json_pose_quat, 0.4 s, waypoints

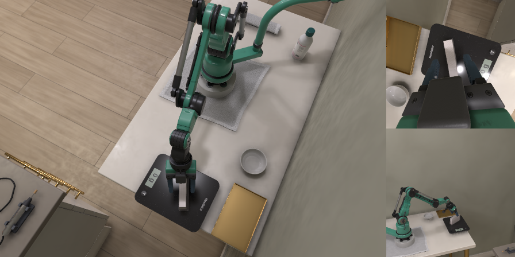R 355 -229 104, 44 -15 -88, -30 -95 1, 48. Camera 498 -239 864, -37 11 -92, 30 95 0
{"arm": {"position": [0.355, -0.229, 0.104], "rotation": [0.039, 0.959, -0.148, 0.238], "gripper": 0.048}}

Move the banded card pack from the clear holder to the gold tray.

{"arm": {"position": [0.356, -0.227, 0.079], "rotation": [0.034, 0.960, -0.145, 0.238], "gripper": 0.036}}
